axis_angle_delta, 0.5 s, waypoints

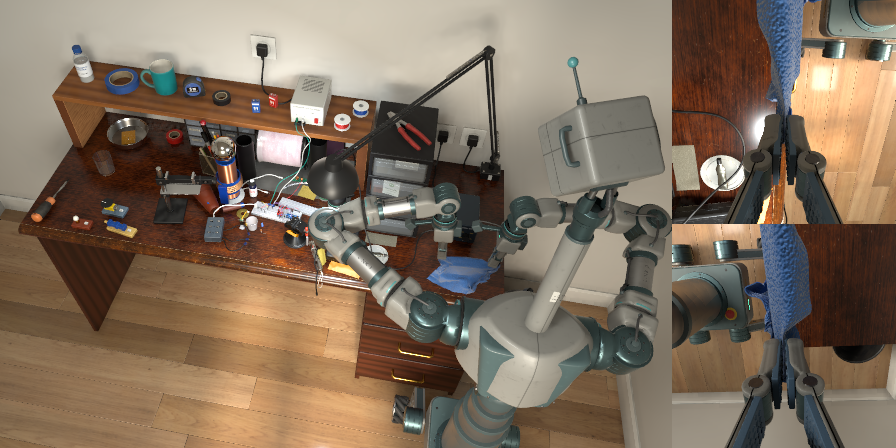R 337 46 201, -4 13 -99, 100 -3 -5, 2. L 337 193 202, -6 -13 -99, -100 -1 6, 2. Base. Camera -686 367 1560, 62 8 -78, 17 -98 3

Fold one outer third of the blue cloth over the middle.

right position: 3.5 0.0 -6.5; rotation: -0.17 -0.98 0.09 2.8; gripper: 0.0
left position: 3.3 0.0 -6.6; rotation: 0.02 -1.00 -0.03 2.7; gripper: 0.0
base: 0.0 0.0 0.0
